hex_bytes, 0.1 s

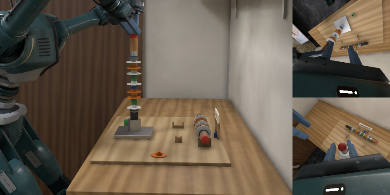R -47 47 1641, 53 71 47, 66 0 -75, 35. L -61 37 1777, 3 93 -36, 70 23 67, 46. Base. Camera 453, 0 18 98, 100 0 0

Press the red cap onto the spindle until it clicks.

7FA7FD80A80080080095F80080080080080080093F800800800
